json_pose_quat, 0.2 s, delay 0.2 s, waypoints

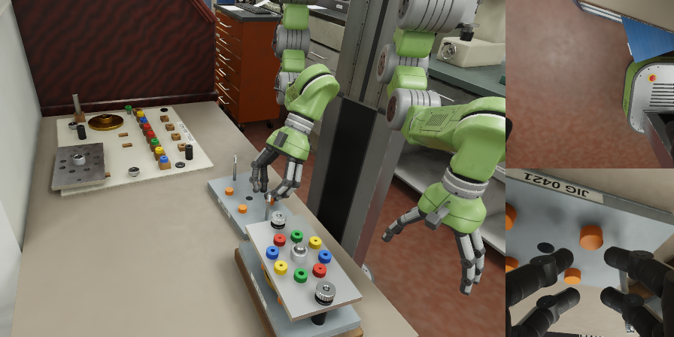R 460 141 62, 50 5 -86, -13 99 -2, 23, tips 18 -20 146, 18 19 147, -18 16 146, -18 -16 147. L 358 467 72, 0 0 -100, 0 -100 0, 126, tips 18 74 147, 18 -74 147, -18 -74 147, -18 74 147. Base. Camera 914 590 520, -57 -63 -53, -77 64 7
{"right": {"position": [0.460, 0.141, 0.062], "rotation": [0.262, -0.067, 0.963, 0.006], "gripper": 0.023, "thumb": [0.018, -0.020, 0.146], "index": [0.018, 0.019, 0.147], "middle": [-0.018, 0.016, 0.146], "ring": [-0.018, -0.016, 0.147]}, "left": {"position": [0.358, 0.467, 0.072], "rotation": [0.001, 1.000, 0.000, -0.001], "gripper": 0.126, "thumb": [0.018, 0.074, 0.147], "index": [0.018, -0.074, 0.147], "middle": [-0.018, -0.074, 0.147], "ring": [-0.018, 0.074, 0.147]}, "base": [0.000, 0.000, 0.000]}

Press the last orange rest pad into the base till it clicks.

{"right": {"position": [0.460, 0.143, 0.063], "gripper": 0.006, "thumb": [0.018, -0.011, 0.147], "index": [0.018, 0.010, 0.147], "middle": [-0.018, 0.009, 0.147], "ring": [-0.018, -0.009, 0.147]}, "left": {"position": [0.358, 0.467, 0.073]}}
